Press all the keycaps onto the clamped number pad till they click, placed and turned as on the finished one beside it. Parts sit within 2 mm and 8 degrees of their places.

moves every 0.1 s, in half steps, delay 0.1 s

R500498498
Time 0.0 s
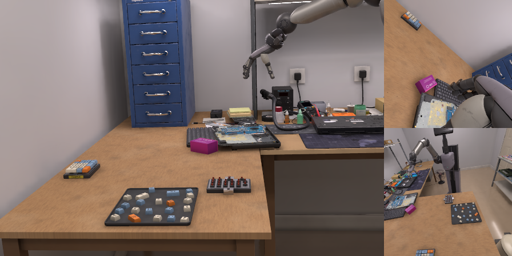C512 R559542648500600500412500548081t513490603i518589604m503590605r489590602e644477607

R500494498
R500484498e500486500
R500468498e500468500
R500452498e500454500
R501438496e502448498
R501438496e502448498
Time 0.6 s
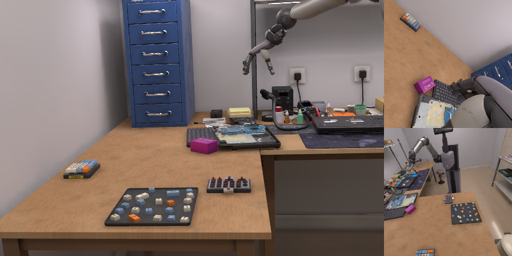C512 R559537648500600500412500548081t513490603i518589604m503590605r489590602e645473607

R500442498e502448498
R500448498e500450500
R500450498e500450500
R500450498e500450500
R500450498e500450500
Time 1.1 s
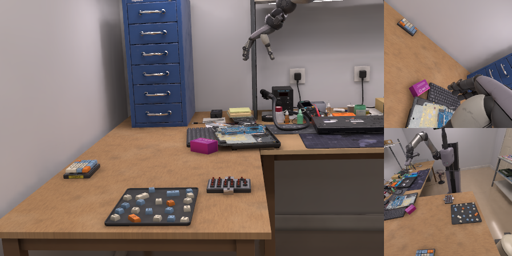C512 R559524648500600500412500548081t513490603i518589604m503590605r489590602e645462606

R500448498e500450500
R500450498e500450500
R500454498e498450500
R501466496e498454502
R501480496
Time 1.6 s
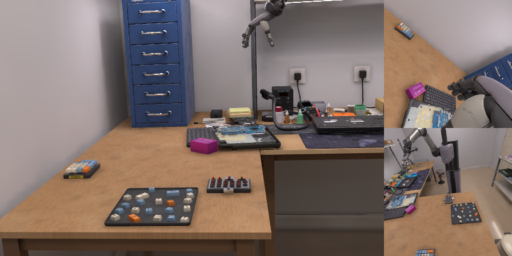C512 R559513648500600500412500548081t513490603i518589604m503590605r489590602e645451606

hold
hold
hold
B501500502
B502501507
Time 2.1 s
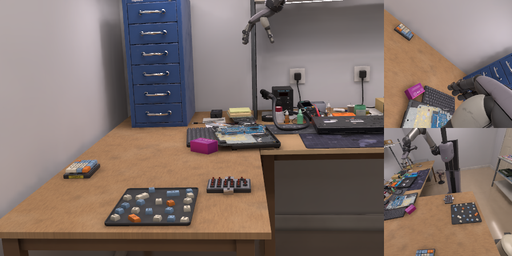C512 R559511648500600500412500548081t513490603i518589604m503590605r489590602e645447607

R498498498 B505503516
B507504524
B510506532
B512507540
B515508547
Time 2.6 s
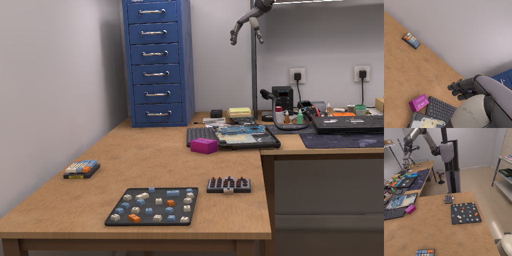C512 R546511638500600500409500541081t513490603i518589604m503590605r489590602e636447605

B516510553
B518511559
B519512565
B521513570
B522514574
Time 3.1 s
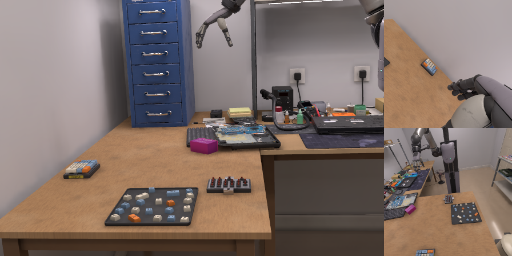C512 R513511603500600500401500516081t513490603i518589604m503590605r489590602e608447592

B523514577
B524515580
B524515581
B524516582
B524516582
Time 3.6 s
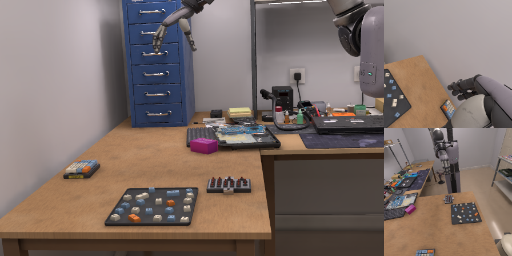C512 R486511551500600500401500486081t513490603i518589604m503590605r489590602e580447570

B524515580
B523514578
B522514576
B522514573
B521513568
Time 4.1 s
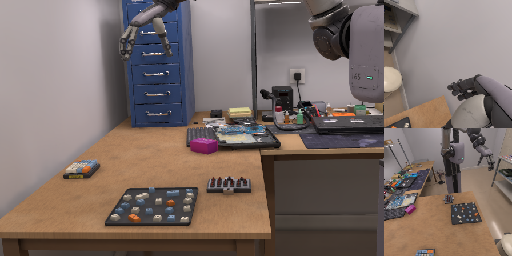C512 R477511501500600500408500460081t513490603i518589604m503590605r489590602e564447546

B519511563
B517510558
B515509552
B513508544
B511507537
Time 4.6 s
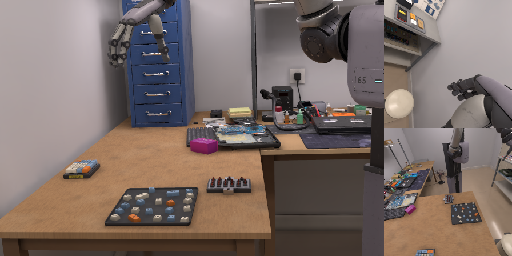C512 R480511458500600500420500441081t513490603i518589604m503590605r489590602e554447520

B509505530
B507504522
B504502513
hold
hold
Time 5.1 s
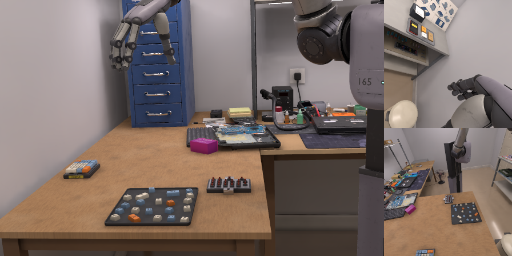C512 R483511441500600500425500434081t513490603i518589604m503590605r489590602e551447508

hold
hold
hold
hold
Ri499500500m500494500r500499500
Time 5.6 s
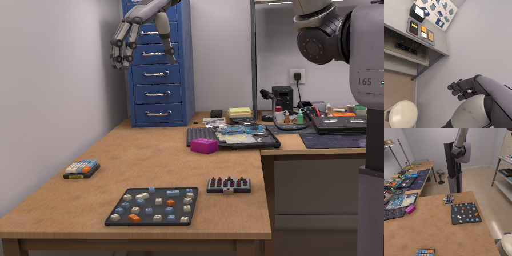C512 R483511442500600500425500434081t513490603i518589604m503590605r489590602e551447509

Ri497500500m500472495r500483501
Ri496500500m501453477r501456489
Ri496500500m502458464r502448464
Rm502478467r502466456
Rm501493482r501489467
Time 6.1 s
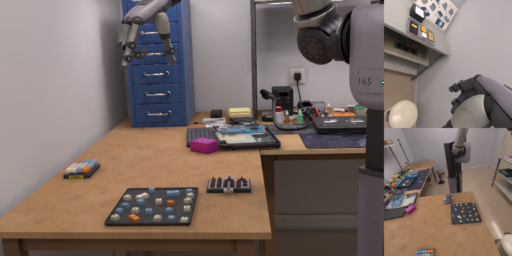C512 R484511442500600500425500434062t513490603i513589604m505540576r491537579e551447509

Rm500497493
Rm500499495r500500495
R502500502500502500500t500504501i500492501
R495508521500510498500t500512501i500484501m500501498
R487520546499522494500t500512501i500485501
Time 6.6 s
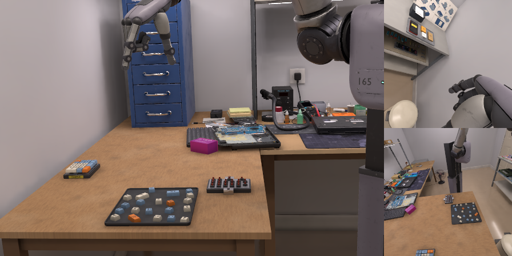C512 R483511442500600500425500434055t513492604i513583605m505536562r491534556e551447509

R477538583498538489500t500512500i500487500
R466552614496552485500t500511500i500487500
R461562634495560483500t500512500i500489500
R460564639493564483500t500511500i500495500
R460566639493564483500t500504500i500495500
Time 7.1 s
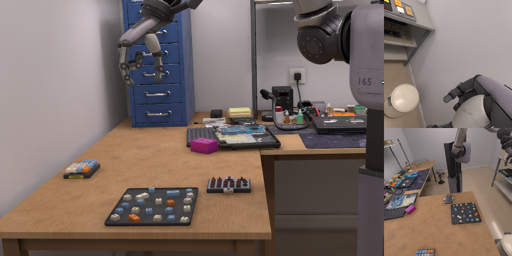C512 R476523467511599494406508468024t513513605i513562605m505537562r491534555e552446513

R460566639492564485500t501521495i503477493m500500498r500500498
R460566639490564486500t500503500i500499500m500500501r501500500
R460564641488564488500t501514497i501491497m500500499r500500499
R461564642485564490500t499493502i498512503m500500501r500500501
R461564642485564490500
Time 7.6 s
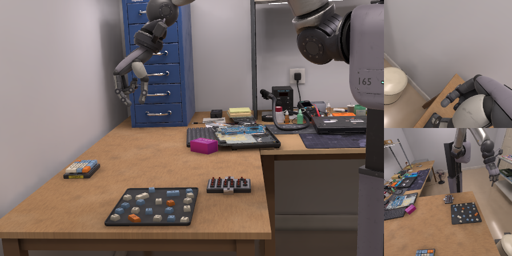C512 R469536495515597480402517510005t513526603i514550603m505537562r492534554e546448517

R464566640485564492500
R464566640485564494500t500497500
R464566640485564496500
R464566640482564497500
R464564640482564499500
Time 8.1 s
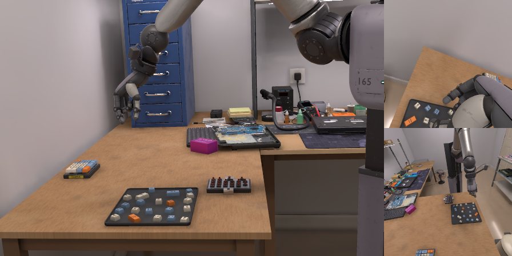C512 R460551526506592462419527552018t512518604i512560606m505537562r492534555e535455527

R464566640482564501500
R464566638483562503500
R466566636483562503500
R466566636483564505500
R466564638485564508500
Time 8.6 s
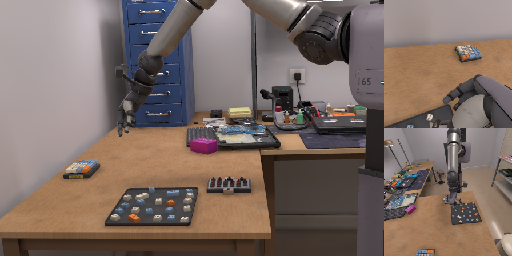C512 R452566557484586451452536580018t512518604i512561606m505537562r492534555e525468541

R466564636486564510500
R466566636486564512500
R467566634486564514500
R468564629488562514500
R474548603492550513500
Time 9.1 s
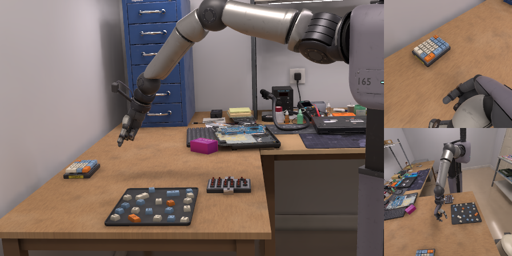C512 R443581588454578457491544589018t512518604i512561606m505537562r492534555e518489552

R483532570494536509500
R492514535
hold
hold
R500498498
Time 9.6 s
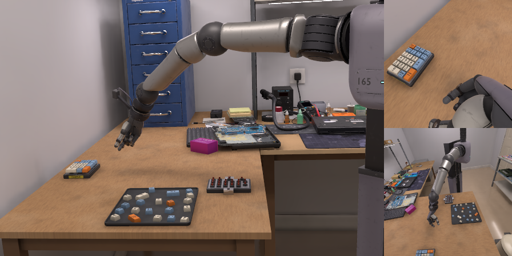C512 R440587600442574465507547588018t512518604i512561606m505537562r492534555e517505557

hold
hold
R516482474498504500500
R532464448496510499500
R556448412492516499500
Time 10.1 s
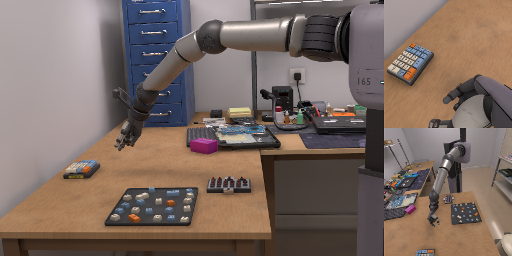C512 R441586598442573465508548587018t512518604i512561606m505537562r492534555e517504556

R576444389490522498500
R589444372488526498500
R594448367486528498500
R594460365486528498500
R594476363486526498500
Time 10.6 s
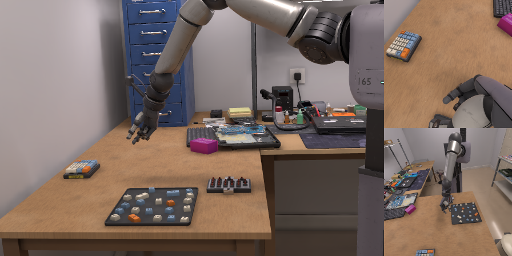C512 R457574573436571470523555580018t512518604i512561606m505537562r492534555e520476541

R593488361486526498500
R593496361486526500500
R593500361486526500500
R592502363486526502500
R592502363486526502500
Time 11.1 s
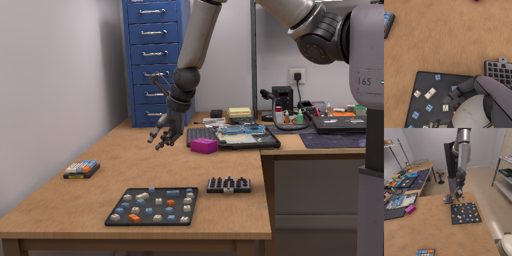C512 R478572539430567477539564566018t512518604i512561606m505537562r492534555e529461520

R590502368488524502500e540480423
R573502396489520502500e535488433
R552500427494514501500e526494451
R526500462e514496476
R511500483498502500500e506498491
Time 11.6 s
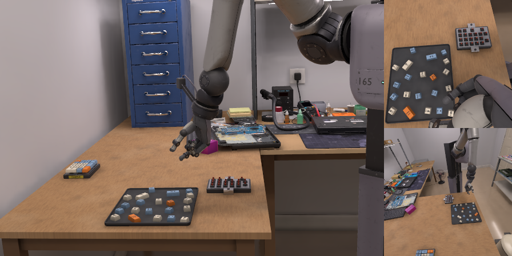C512 R491572518425564483547569555018t512518604i512561606m505537562r492534555e536458507

Re502500498
hold
hold
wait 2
R502496498
hold
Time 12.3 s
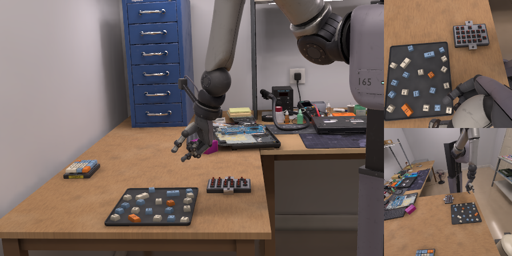C512 R492572518425564482547569555018t512518604i512561606m505537562r492534555e536458507

hold
hold
R493508503501490492500
R480522509505478481500
R463540514513460468500e489572401
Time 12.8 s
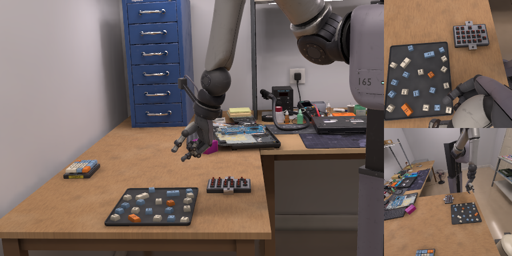C512 R491573518427565481547569556018t512518604i512561606m505537562r492534555e537458506

R449554514521446457500e480604394
R445564516528438452500e472624410
R442568519534436451500e468632434
R444568520540436454500
R445568518543434458500
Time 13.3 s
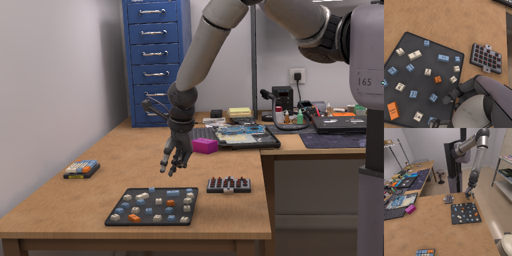C512 R480587522465589472535540585018t512518604i512561606m505537562r492534555e530486484

R445568516548434465500
R445566514547438471500
R458554510540450480500
R473538506528464488500
R488520502515480494500
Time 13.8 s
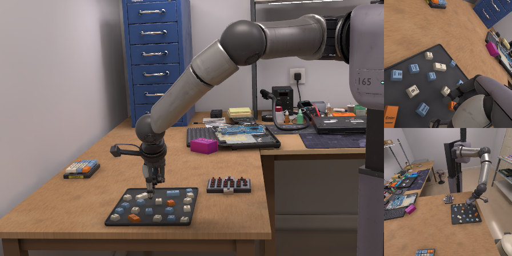C512 R471601526497600494501506600018t512518604i512561606m505537562r492534555e528509482

hold
hold
hold
R500502498500502502500
R500508498
R500510498500504500500
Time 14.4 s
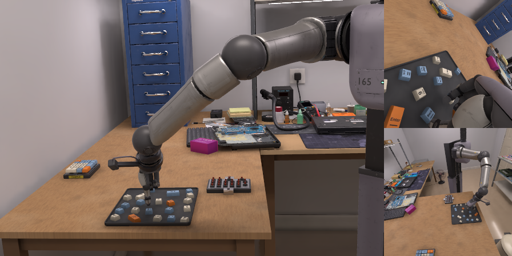C512 R469604526500600500492500600018t512518604i512561606m505537562r492534555e528514482

R502508498500504500500
R502504498
hold
hold
hold
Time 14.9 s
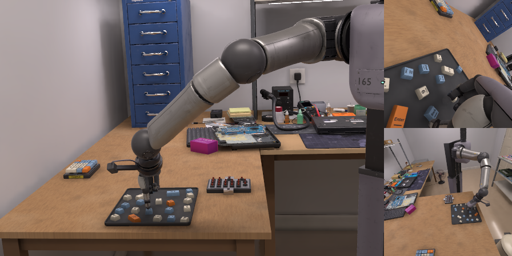C512 R469606526500600500494500600018t512518604i512561606m505537562r492534555e528516482

R502504500500502500500
R502512500
R502518500
R502522500500502500500
R502518500
R502512498
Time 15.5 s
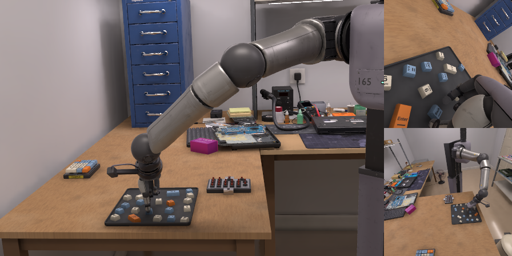C512 R469609526500600500496500600018t512518604i512561606m505537562r492534555e527519483

hold
hold
hold
R502498500t500505500i500494500
Rt500506500i500493500
Ri500493500
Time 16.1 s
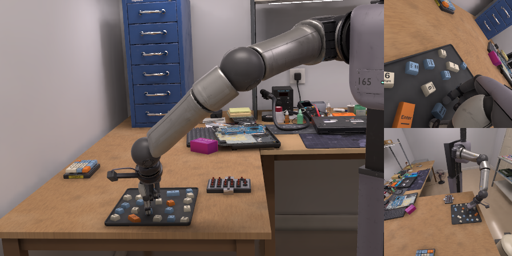C512 R469610526500600500496500600017t512519604i512559606m505537562r492534555e527520484

Rt500504500i501493500
Rt500504500i501493500
Ri501493499
Rt500502500i500496499
Rt500504499i500495498m500500498r500500499
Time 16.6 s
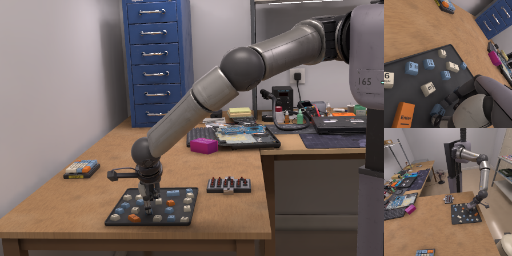C512 R469610526500600500496500600006t512524605i513550606m505537562r492534555e527520484

Ri501496499r500500498
Rt501504499m500500497
Rr500500498
hold
hold
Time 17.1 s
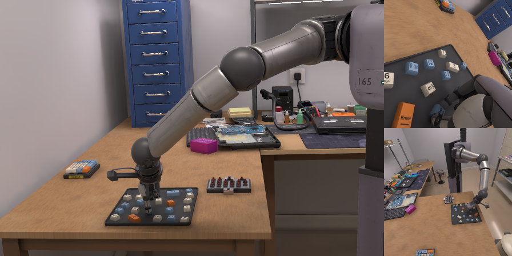C512 R469610526500600500496500600006t513525605i514550606m505537559r492534553e527520484

R502482498
R506466503
R519454519500502502500
R538452542500504500500
R563458577500508500500
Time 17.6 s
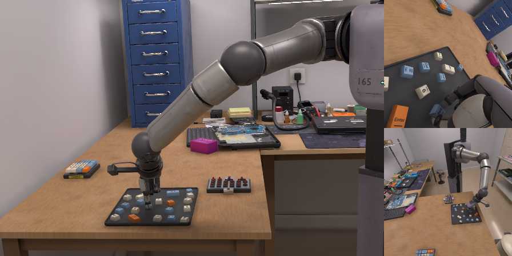C512 R470606527500600500496500600006t513525605i514549606m505537559r492534552e528516483

R585468604500510500500
R600480621500512500500
R606490624500514500500
R606496624500514500500
R606498626502514500500
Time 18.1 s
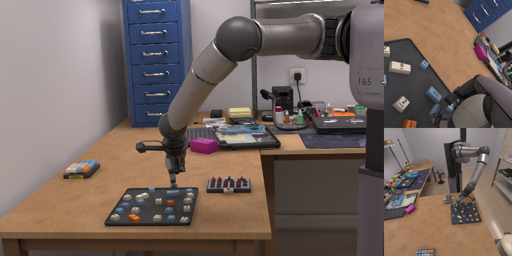C512 R487600549500600499504501600006t513525605i514549606m505537559r492534552e525504486

R606500626502514500500
R600500621500512498500
R582508596500510498500
R558514566500508500500
R531512533
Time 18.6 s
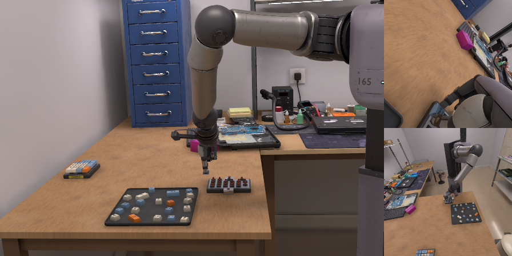C512 R510600575500600500514501599006t513525605i514549606m505537559r492534552e515498507

hold
hold
hold
hold
R500506498
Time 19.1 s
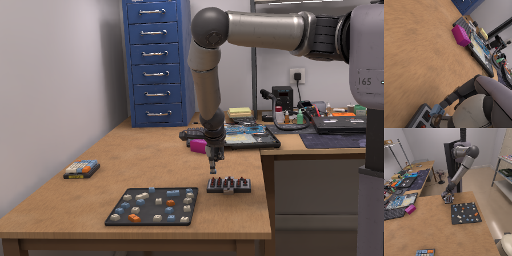C512 R514602579500600500515500599006t513525605i514549606m505537559r492534552e513498512

R501514496
R501518496
R500516498
R500512500
R502508500
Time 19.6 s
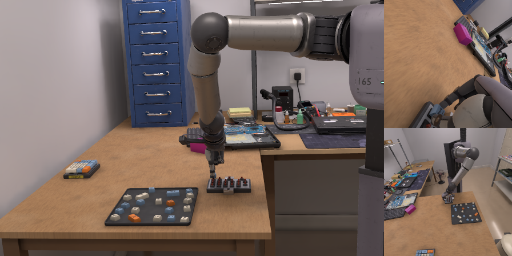C512 R513605579500600500515500599006t513525605i514549606m505537559r492534552e513501512

hold
hold
hold
R500500498500498498500t501502499i500498499
Rt499500500i500500501
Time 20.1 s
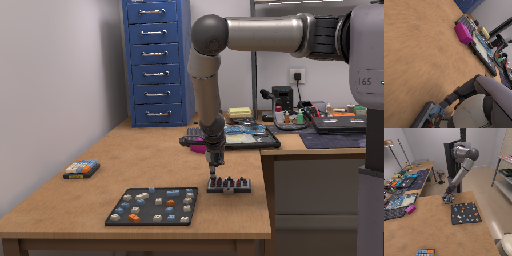C512 R513606579500600500515500599006t513524605i514549606m505537559r492534552e513502512

R500496498500498500500t500499500i500502500
R502490498t500497500i500502499
R502482500t500496500i500504499
R498472498t500492500i499510499m500500501r500500501
R484470485500496500500t500495500m500500502r500500502
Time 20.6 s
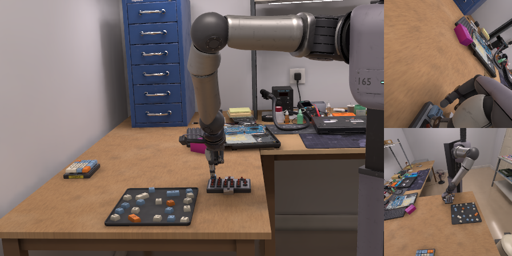C512 R513604579500600500514500599012t513521605i514553606m505537559r492534552e513501512

R463472468500492500500t500498500r500500502
R429484446502486500500m500500502r500500502
R402498426502480500500
R386514413500476500500
R386526413500478500500
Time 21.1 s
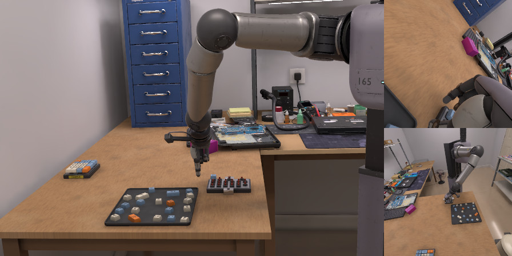C512 R500601569500600500505500600019t513517605i513561605m505537562r492534555e516500502

R410530431500482500500
R439526452500488500500
R470516473
hold
R498500498500498502500
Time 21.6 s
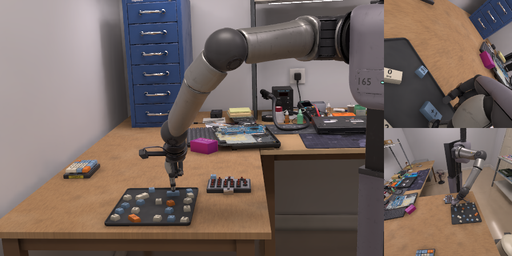C512 R483607558500600500495500600019t513518605i513561605m505537562r492534555e520510493

hold
hold
R502512500t500505500i500496500
R504522501t500506500i500495500
R504522501t500506500
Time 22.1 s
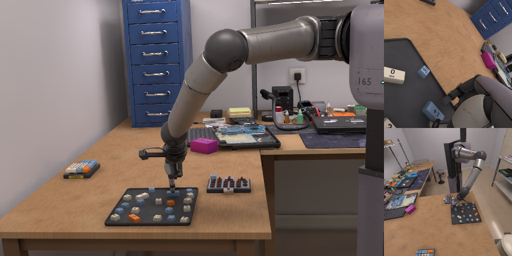C512 R483608558500600500494500600016t513520605i513559605m505537562r492534555e520511493

R502514500t500505500i500495500
Rt500504500i500495500
Rt500505500i500495500
Rt500505500i501495500
Rt500502499i500498499
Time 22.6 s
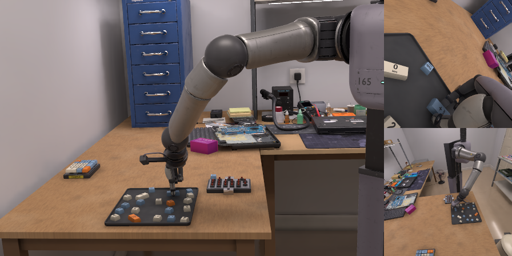C512 R483611558500600500494500600006t513527605i513553606m505537562r492534555e520514493

Rt500503499i500496499m500500499r500500499
Rt500505499i500495499m500500498r500500498
Rm500500497
R502496498t500505499i501495499r500500498
R502482498
R504468501
